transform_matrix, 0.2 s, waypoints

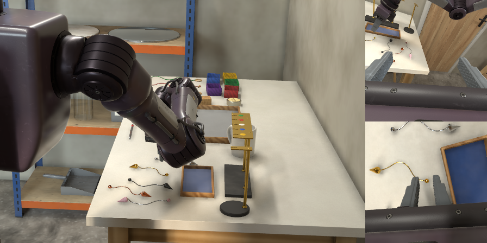R 640 -223 62, 36 0 -93, 0 -100 0, 22. L 461 130 217, -13 -98 -17, -96 8 28, 110. Camera -949 -570 750, 93 18 -33, 20 -98 3
right matrix: 0.934 0.001 0.357 0.640 0.001 -1.000 0.000 -0.223 0.357 0.001 -0.934 0.062; gripper: 0.022
left matrix: 0.262 -0.956 -0.129 0.461 -0.203 0.076 -0.976 0.130 0.943 0.282 -0.174 0.217; gripper: 0.110

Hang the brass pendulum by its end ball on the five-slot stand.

right matrix: 0.934 0.002 0.356 0.640 0.002 -1.000 0.000 -0.222 0.356 0.001 -0.934 0.042
left matrix: 0.261 -0.957 -0.129 0.461 -0.204 0.076 -0.976 0.130 0.944 0.282 -0.175 0.216
